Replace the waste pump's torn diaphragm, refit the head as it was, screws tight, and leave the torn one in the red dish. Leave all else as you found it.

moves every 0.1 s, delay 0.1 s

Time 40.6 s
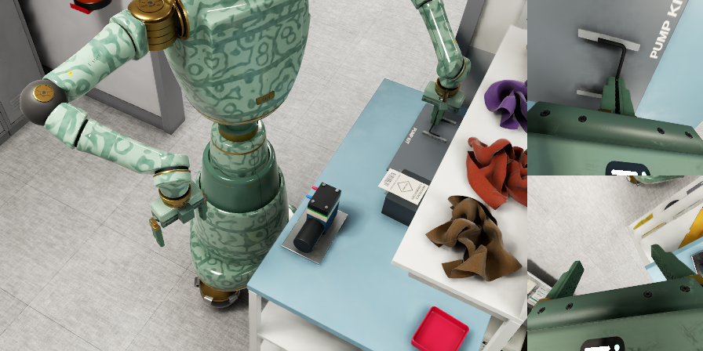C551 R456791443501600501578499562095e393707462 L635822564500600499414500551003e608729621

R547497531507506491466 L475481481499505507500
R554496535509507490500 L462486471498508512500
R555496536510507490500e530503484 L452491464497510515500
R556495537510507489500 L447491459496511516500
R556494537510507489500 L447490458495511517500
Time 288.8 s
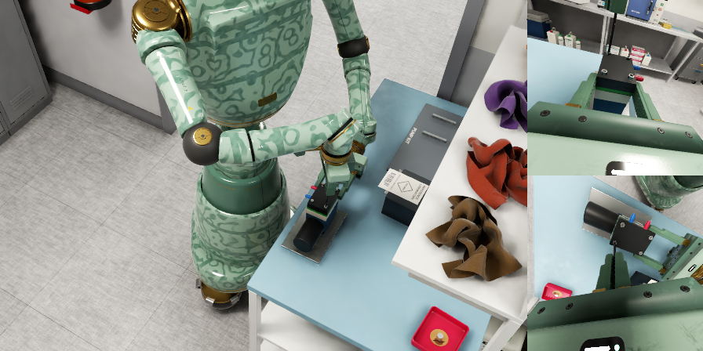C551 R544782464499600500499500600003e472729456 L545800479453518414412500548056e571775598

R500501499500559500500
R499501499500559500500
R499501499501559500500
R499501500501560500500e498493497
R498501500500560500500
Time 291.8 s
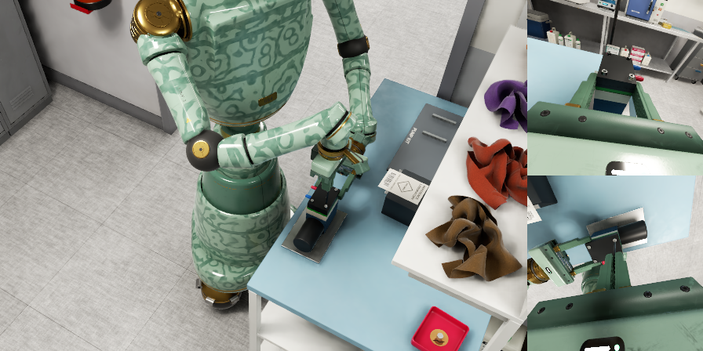C551 R542777464500600500457500410003e472742463 L545800479453518414412500548056e570775598

R500500499500441500500
R500499499500444500500
R500500500500464500500
hold
hold
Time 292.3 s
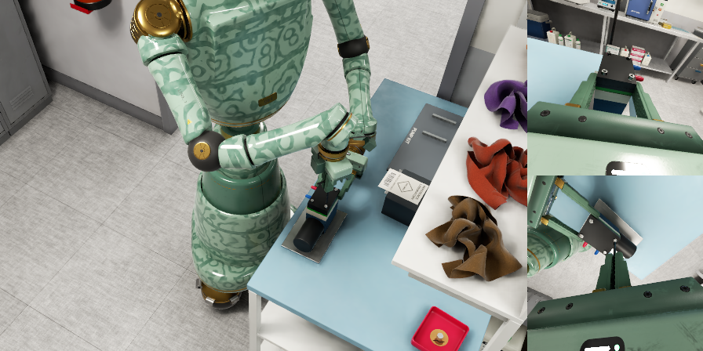C551 R542778464500600500541500409003e473744464 L545800479453518414412500548056e570775598

R499499500500500500500
hold
R500500500
R500505500500502500500
R500509501500503500500
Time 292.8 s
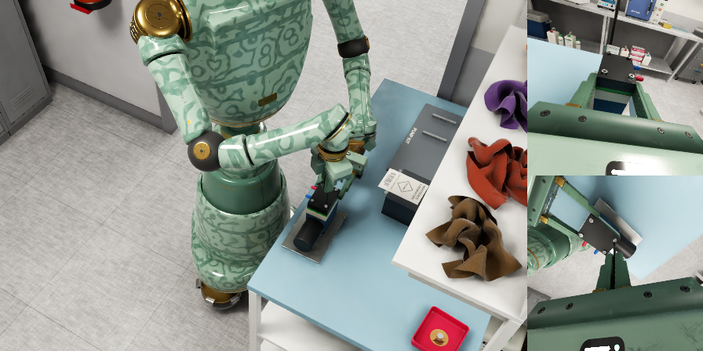C551 R542778464500600500541500409003e473744464 L545800479453518414412500548056e570775598

R500510501
R500508500499505500500
R500504501500525500500
R499502502500547500500
R500501502500556500500
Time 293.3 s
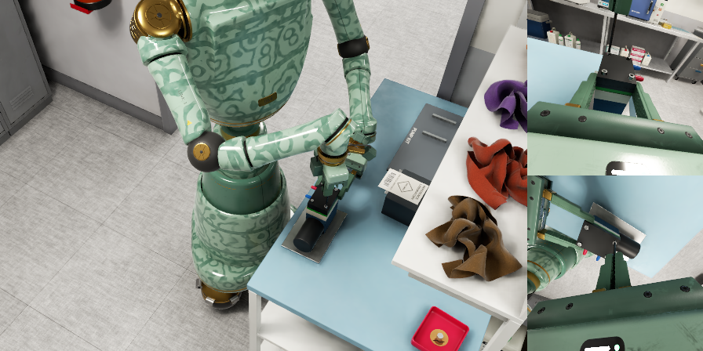C551 R542782464500600500515500401003e472746465 L545800479453518413412500548056e570775598

R500501502501558500500
R501501502501559500500e499493495
R501501502501559500500
R502501502500559500500
R502501501500559500500
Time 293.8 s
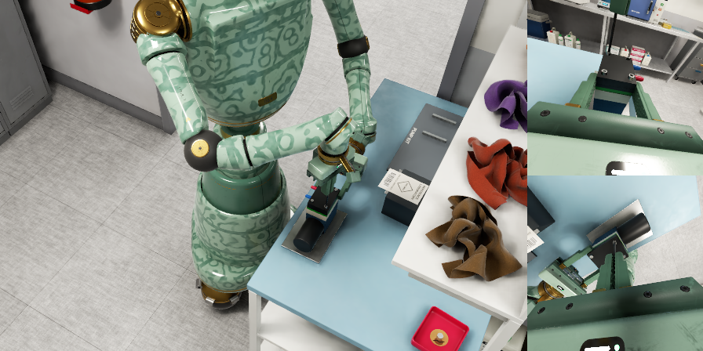C551 R542782465500600500419500441003e471741461 L545800479453518414412500548056e570775598

R502501501501559500500e501493496
R502501500501558500500
R502501500501558500500
R502501500500559500500
R502501500500559500500e500494497
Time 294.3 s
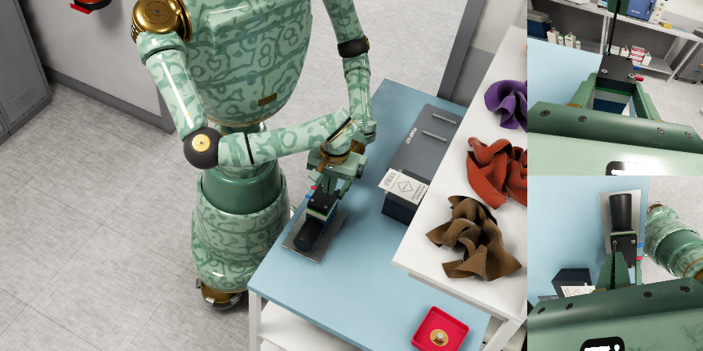C551 R543782465500600500411500545003e472735459 L545800479453518414412500548056e571775598

R501501499501560499500
R501501499501559499500
R501501499501559500500
R501501499500558500500
R500501499500558500500e498493497
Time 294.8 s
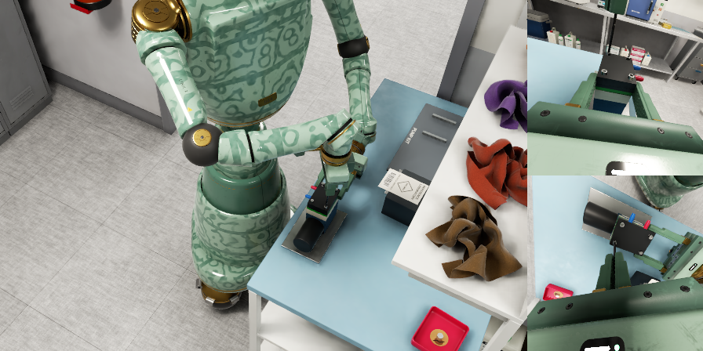C551 R544782464500600500501500600003e472730456 L545800479453518414412500548056e571775598

R499501499501558499500
R499501499501558499500
R499501499501559500500
R499501500500559500500
R499501500500559500500e500493498
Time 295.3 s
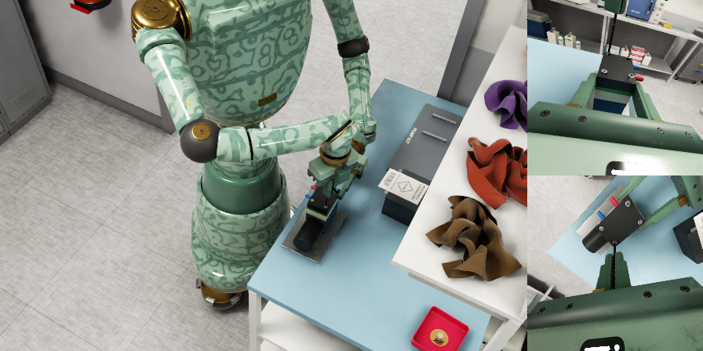C551 R543782463500600500589500545003e472725454 L545800479453518414412500548056e570775598

R499501500501555500500
R499497501501534500500
R500492501500508500500
R501490502500478500500
R501493503500455499500
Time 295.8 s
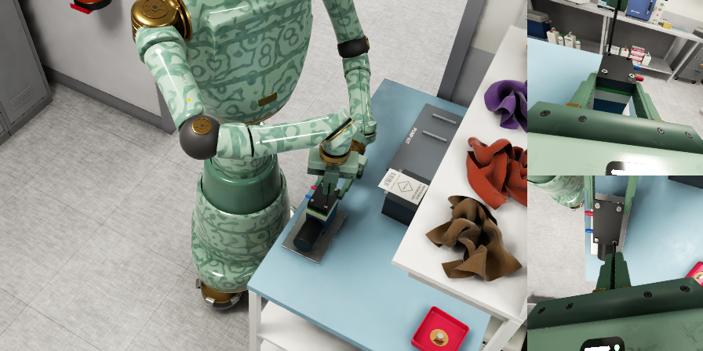C551 R543780463500600500599500489003e472721453 L545800479453518414412500548056e570775598

R501497506500444500500
R501498507499443500500e502512504
R501499510499443500500e502514505
R500499511499442500500
R499499513500442500500
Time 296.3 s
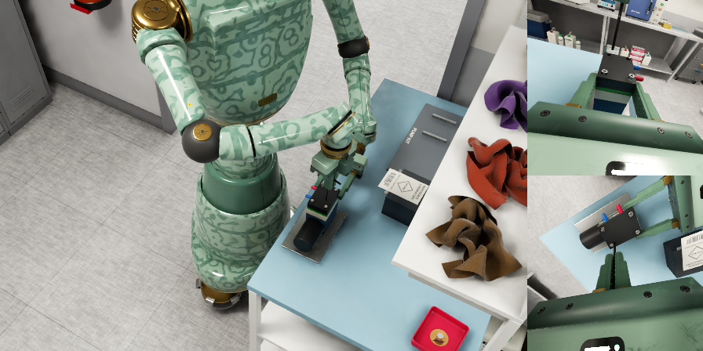C551 R543778467500600500560500580003e472725455 L545800479453518414412500548056e571775598

R499498515500443500500
R499499515500443500500e502513506
R499498515499442500500e502514507
R498499515499442500500e502513507
R498498515500443500500e502511507
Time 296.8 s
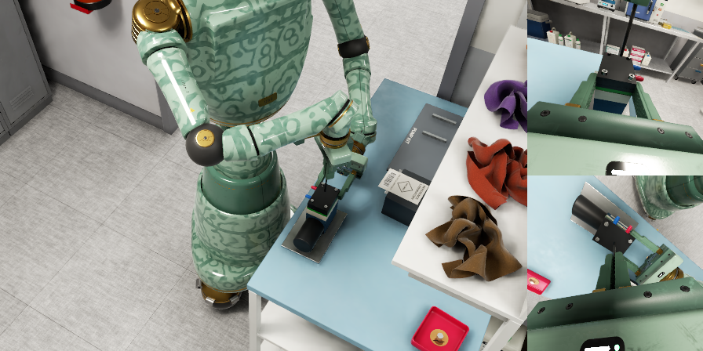C551 R543778475500600500458500591003e474731457 L545800479453518414412500548056e571775598

R498498514500443500500e502512507
R497499513499442500500e501513507
R497499510499442500500e501513507
R498499508500443500500e501513508
R498500507500443500500e500513509
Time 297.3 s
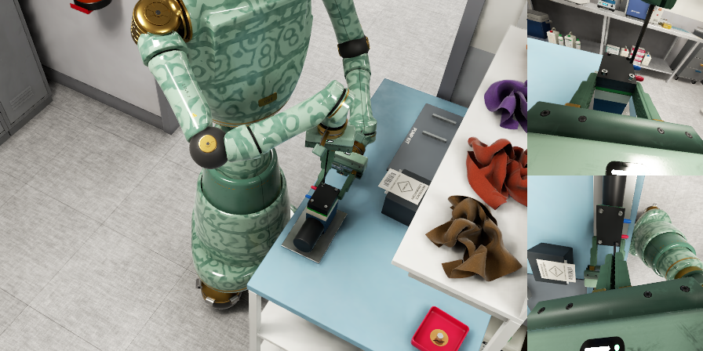C551 R542777481500600500400500506003e475738461 L545800479453518414412500548056e571775598

R498499504499442499500e499511507
R498499501499443499500e499505503
R498500500499443500500e499499499
R498500499499443500500
R499500499500446500500e499500499
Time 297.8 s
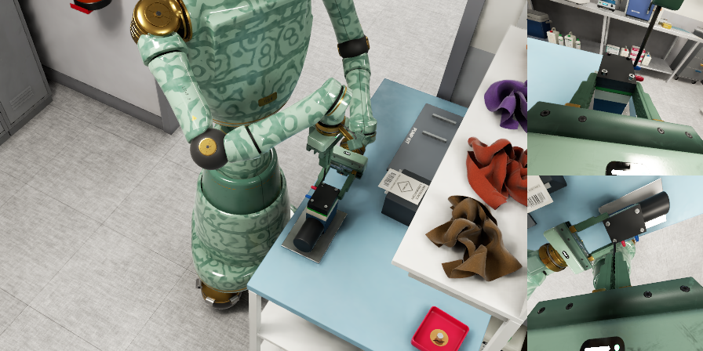C551 R541777482500600499447500415003e475742464 L545800479453518414412500548056e570775598

R499500499500466500500
R500499499
R500499500500498500500
hold
hold
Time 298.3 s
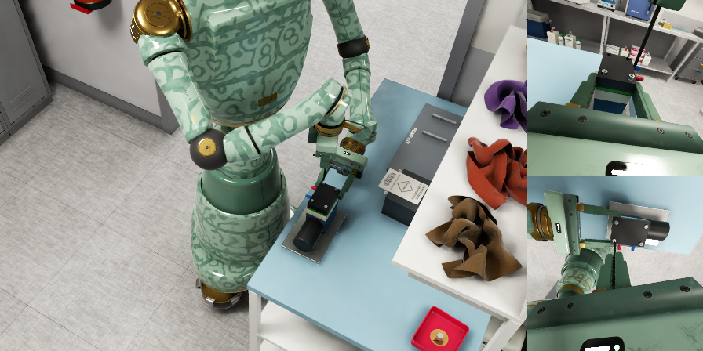C551 R541777482500600500486500401003e474742464 L545800479453518414412500548056e570775598

R499505501500505500500
R499510502500509500500
R499511501500507500500
R500509501500507500500
R500505501500525500500
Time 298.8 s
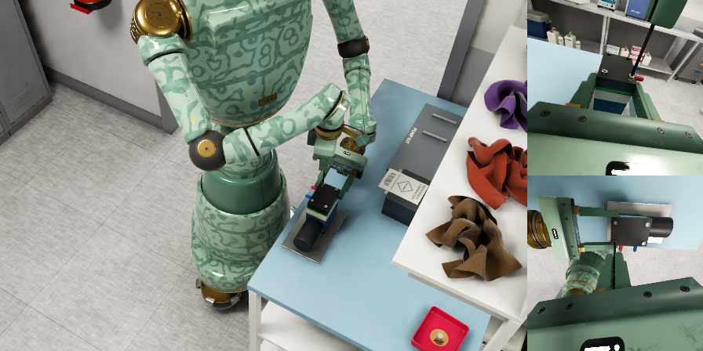C551 R541781482500600500477500403003e474744465 L545800479453518414412500548056e570775598

R501503501500546500500
R501501501501557500500e501490494
R501501501501559500500
R502501501500560500500
R502501501500560500500e503489495
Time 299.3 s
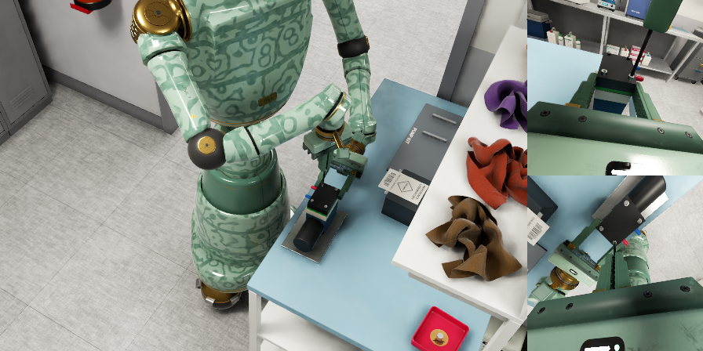C551 R541781483500600500410500457003e474740462 L545800479453518414412500548056e570775598

R502501500501560500500
R502501500501559500500
R502501500501559500500e502489496
R502501499500559500500
R501501499501559500500
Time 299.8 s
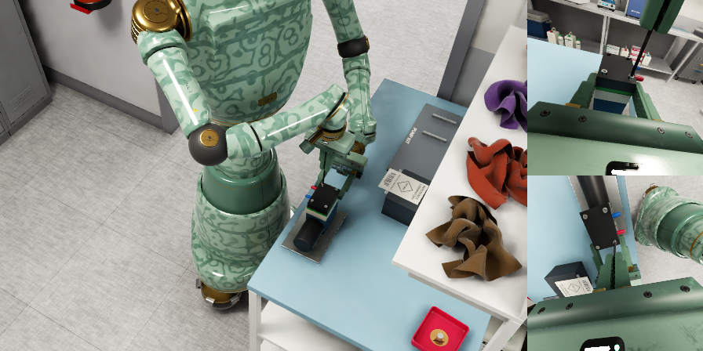C551 R542781483500600500421500562003e475733459 L545800479453518414412500548056e570775598

R501501499501560500500e500491496
R501501499500560500500
R500501499500560500500
R500501499501559500500
R499501499501559500500e500491496
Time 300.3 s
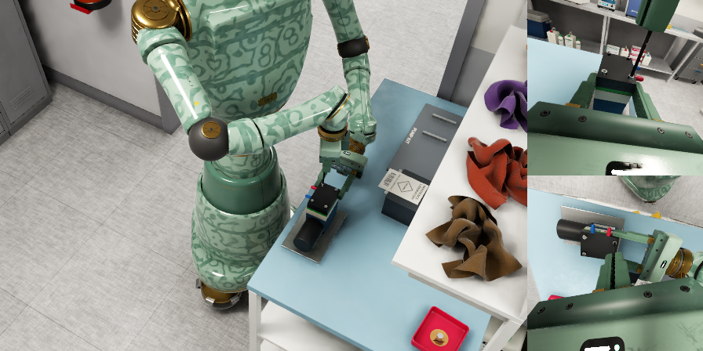C551 R543781482500600500520500598003e476726457 L545800479453518414412500548056e570775598

R499501499500560500500
R499501499500560500500
R498502500500560500500
R498501500500556500500e499491498
R499497500500535500500
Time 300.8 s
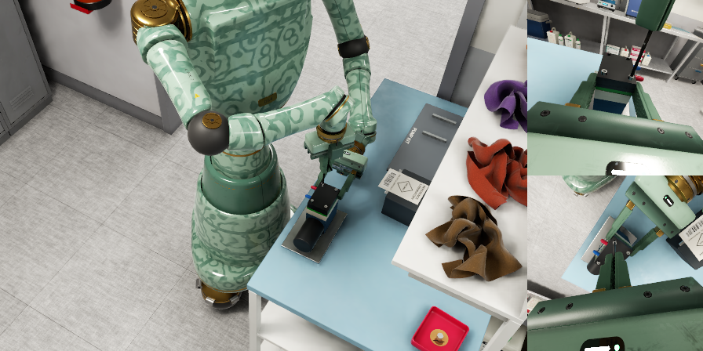C551 R542781481500600500596500527003e476719454 L545800479453518414412500548056e571775598

R499492500500509500500
R500491500500477500500
R501494501500453500500
R502497501500443500500
R502498501500441500500e499514503
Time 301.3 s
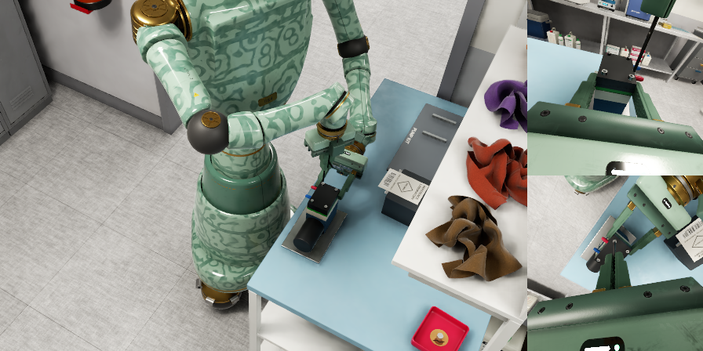C551 R542779481500600500587500550003e476718454 L545800479453518414412500548056e570775598

R501499502499441500500
R500499502499441499500
R500499502500441499500e499515504
R500499502500441500500
R500499502499440500500
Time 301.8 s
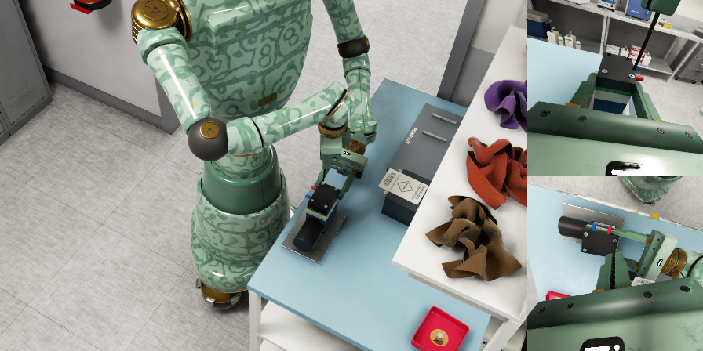C551 R543778482500600501494499600003e475726456 L545800479453518414412500548056e571775598

R499499502499441500500e500514506
R498499502499441500500
R498499502499441499500
R498499501499441499500e498514506
R498499501499441500500
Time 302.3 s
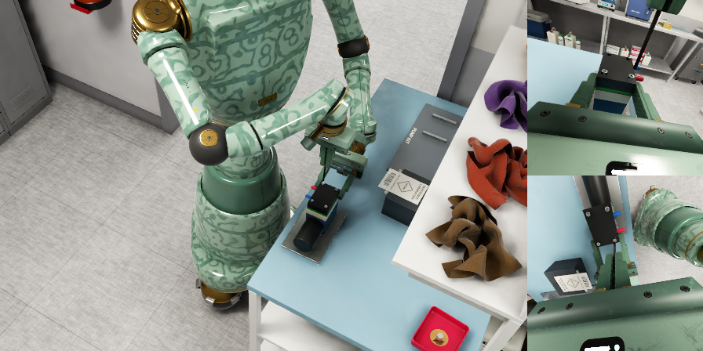C551 R542778483500600500408500539003e475733459 L545800479453518414412500548056e571775598

R498499500499441500500
R498499500499441500500e499515507
R498499500500441500500
R498500500500441500500
R499500498499441500500
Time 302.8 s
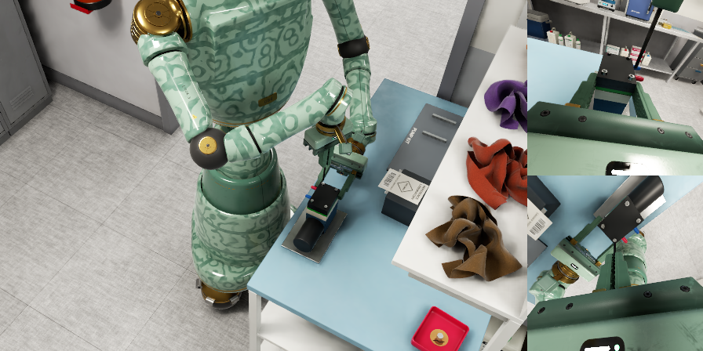C551 R541777483500600500424500435003e475740462 L545800479453518414412500548056e571775598

R499500498499441499500e499505503
R499500499499441500500e498501500
R499499499499441500500e499498498
R500499498500440500500
R500499498500444500500e499500500
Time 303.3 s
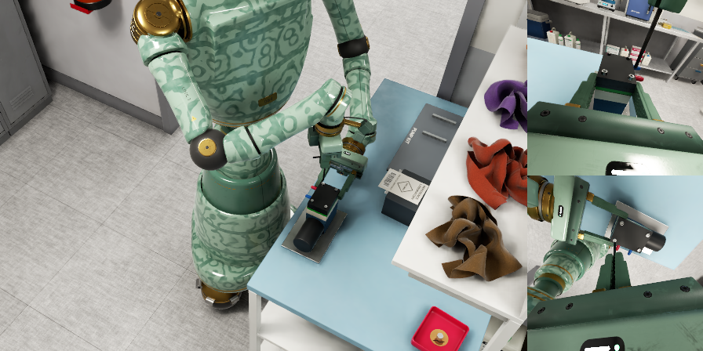C551 R541777482500600499524499403003e474742464 L545800479453518414412500548056e571775598

R500500500500466500500
R500500500
R500500500500498500500
hold
hold
R500504501500502500500
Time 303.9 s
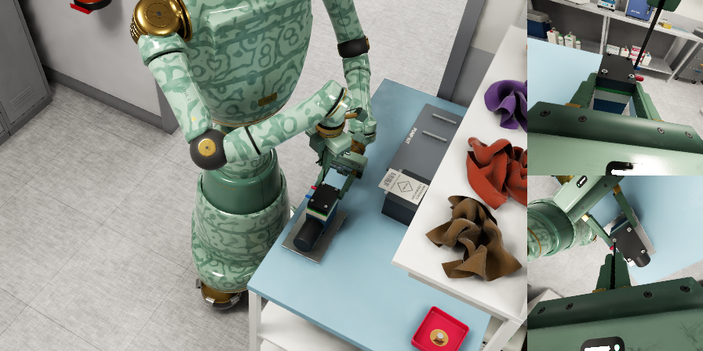C551 R541778482500600500562500421003e474743464 L545800479453518414412500548056e570775598

R500509501500504500500
R500511501
R500508500500505499500
R499504501500525499500
R499501502500546500500
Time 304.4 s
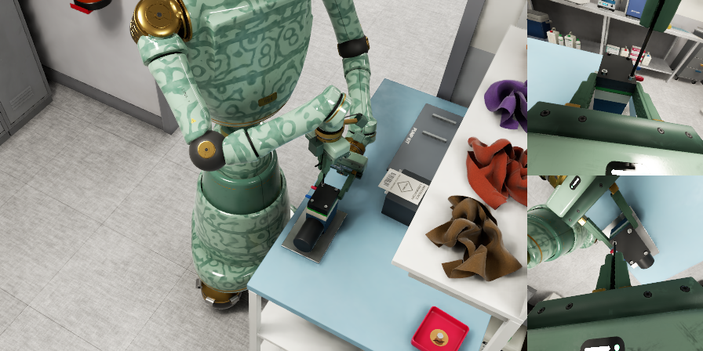C551 R541782482500600500553500415003e473745466 L545800479453518414412500548056e570775598

R500501502501556501500
R500501502501558500500e501489493
R500501502500559500500
R501501502501559500500
R501501502501559500500e502490495
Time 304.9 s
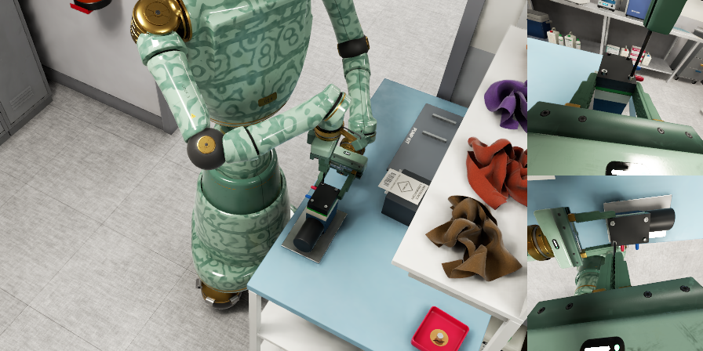C551 R541782483500600500453500412003e473739461 L545800479453518413412500548056e570775598

R502501502501559500500
R502501502501559500500
R502501501501559500500e502490497
R502501501501559500500
R502501501500559500500
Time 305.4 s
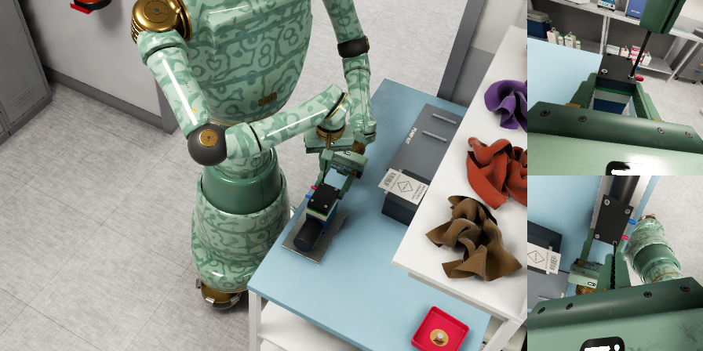C551 R542782483500600500400500502003e474733458 L545800479453518414412500548056e570775598

R502501500500558500500
R502501500501558500500e502492497
R501501499501558500500
R501501499501559499500
R501501499501558499500
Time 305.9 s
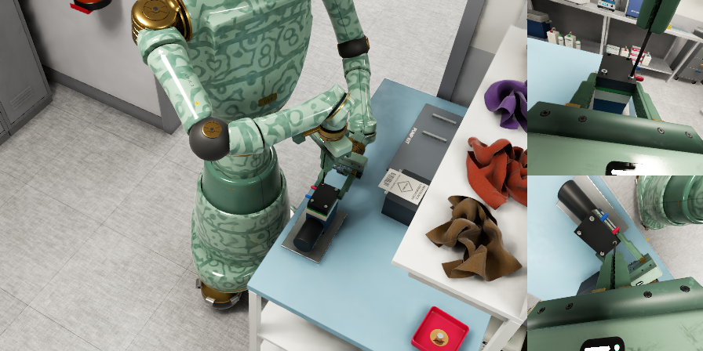C551 R543782482500600500456500590003e476726457 L545800479453518414412500548056e571775598

R501501499500559500500
R500502499500560500500e501491498
R500502499501558500500
R499502499501559499500
R499502500500559500500
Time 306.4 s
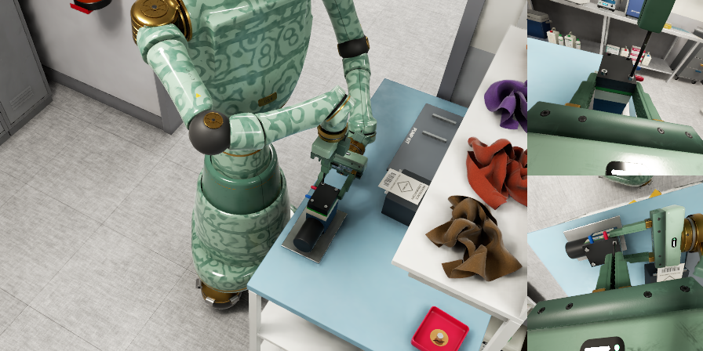C551 R543782481500600500561500580003e477719455 L545800479453518414412500548056e571775598

R499502500500558500500
R498501500500555500500e499491498
R499497500500535500500
R499493501500509500500
R501491501500477500500
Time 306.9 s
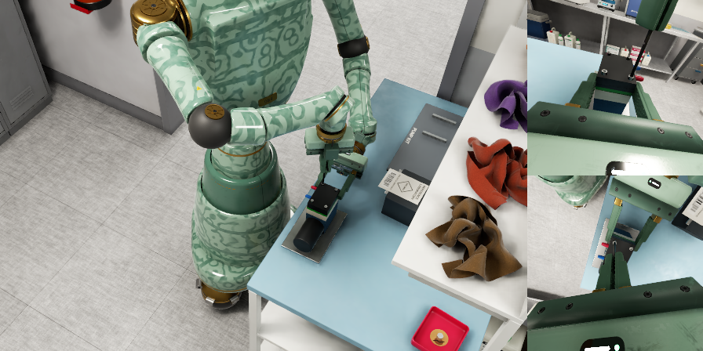C551 R542781481500600500600500507003e477713454 L545800479453518414412500548056e571775598

R501493501500453500500
R501497501500442500500
R502498501500441499500
R501499501500442500500e499516503
R500499501499442500500
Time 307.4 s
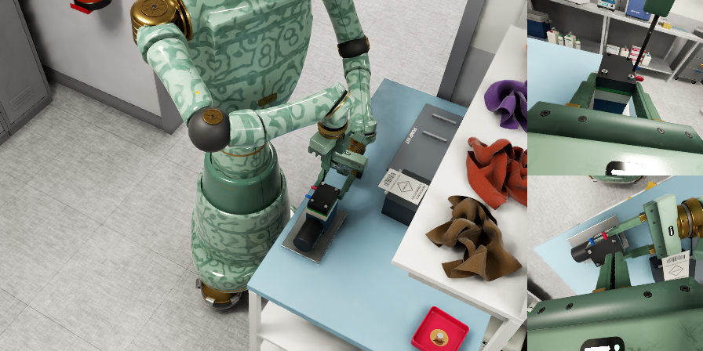C551 R543778481500600500556500583003e476716454 L545800479453518414412500548056e571775598

R500499502499441499500
R500499503499441500500
R499499502499440500500e499515504
R499499502500441500500
R499500502500441500500
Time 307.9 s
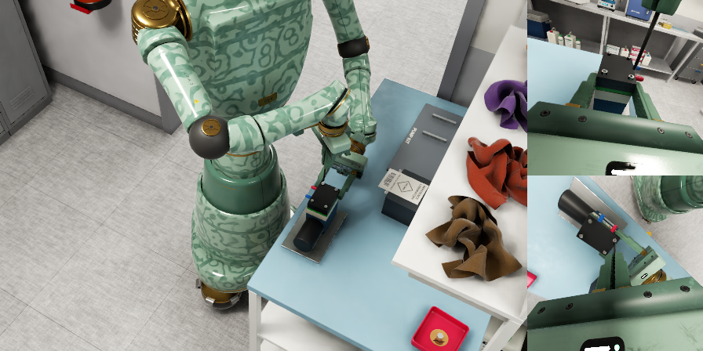C551 R543778482500600500452500588003e476724456 L545800479453518414412500548056e570775598

R499499502499441500500
R498499501499440499500e497515504
R497499501499441499500
R497499500499441500500
R498499499499441500500e499514506
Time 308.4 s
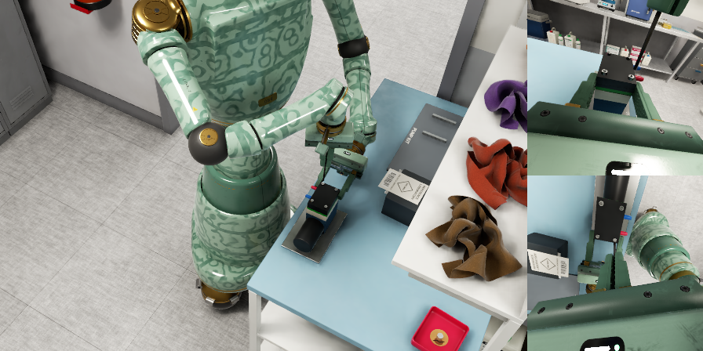C551 R542778483500600500400500496003e475731458 L545800479453518414412500548056e571775598

R498500500500441500500
R498500500500440500500
R499499499499441500500e499515508
R499499498499441499500
R499500498499441499500
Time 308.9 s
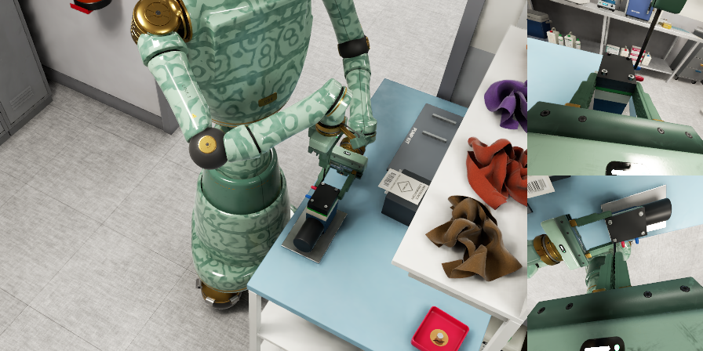C551 R541778483500600500459500409003e474739461 L545800479453518414412500548056e571775598

R500500499499441500500
R500499499499440500500e501505504
R500499498499444500500e500499500
R500500499500466500500
R500500500500488500500
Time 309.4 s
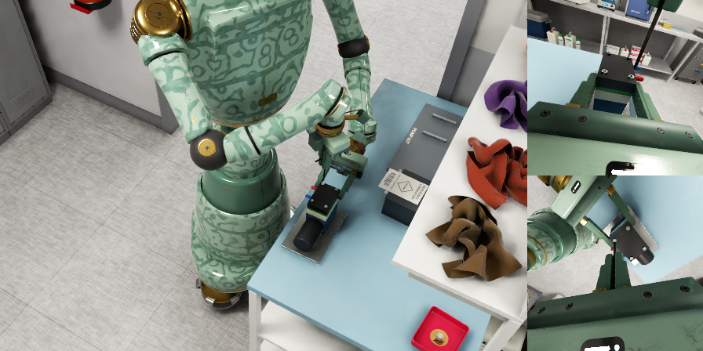C551 R541778482500600500558500418003e474743464 L545800479453518414412500548056e571775598

hold
hold
R500505500500501500500
R499510500500502500500
R499510501
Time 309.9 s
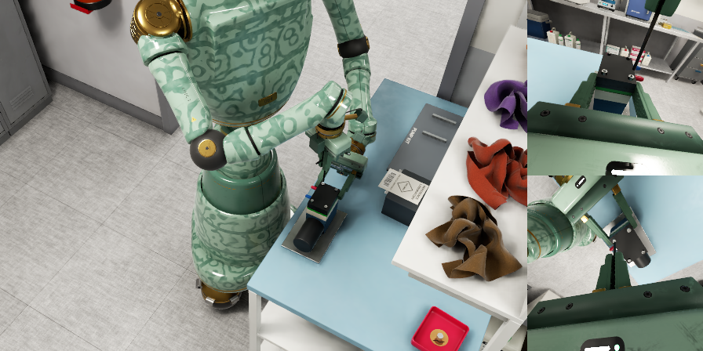C551 R541779482500600500561500421003e474744465 L545800479453518414412500548056e570775598

R500507500500504500500
R500504501500524500500
R499502502500547500500
R500501502501557500500
R500501502501558500500e500489493
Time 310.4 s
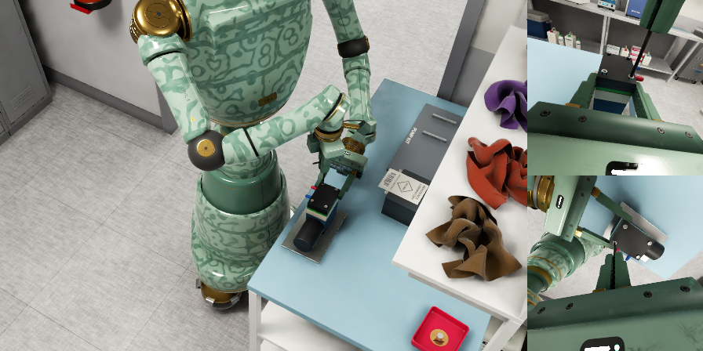C551 R541782482500600500517500402003e473743464 L545800479453518413412500548056e570775598

R501501502501558500500
R501501502500559500500
R501501502501559500500e502490495
R502501502501559500500
R502501501501558500500
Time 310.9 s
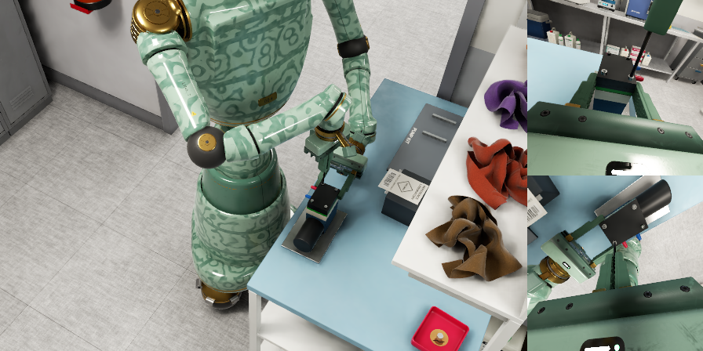C551 R541782483500600500420500440003e474737460 L545800479453518414412500548056e570775598

R502501501501558500500e502491496
R502501501500558500500
R502501501500559500500
R502501500501559500500e501491497
R502501500501559500500
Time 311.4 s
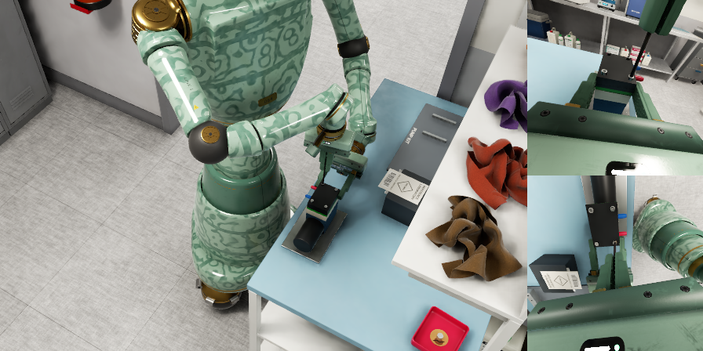C551 R542782483500600499410500543003e475730458 L545800479453518414412500548056e571775598

R501501499501560500500
R501501499501558500500
R501501499501559500500e501491497
R501501499500559500500
R500501499500559500500
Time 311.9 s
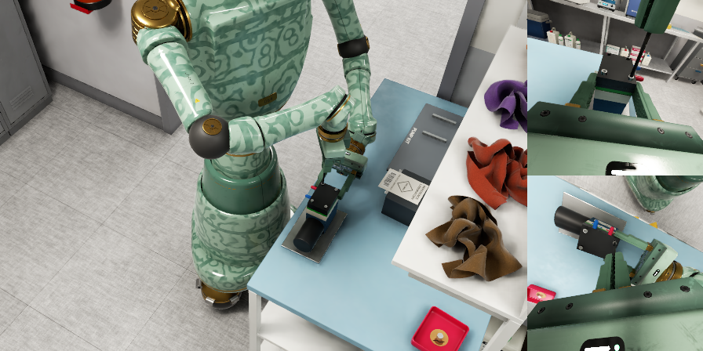C551 R543782482500600500498500600003e476724456 L545800479453518414412500548056e571775598

R499501499500559499500
R499502499500559499500e499491498
R499502500500560500500
R499502500501559500500
R499501500501555500500
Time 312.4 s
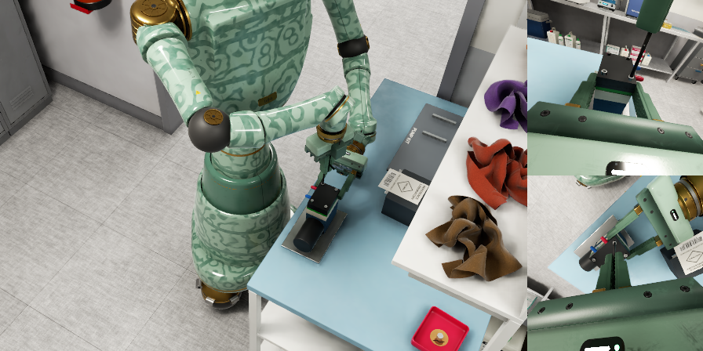C551 R542782481500600500589500546003e477717454 L545800479453518414412500548056e570775598

R499497500500534500500
R499492501500509500500
R500491500500478500500
R500494499500455500500e498510500
R500497498500446500500e497516501
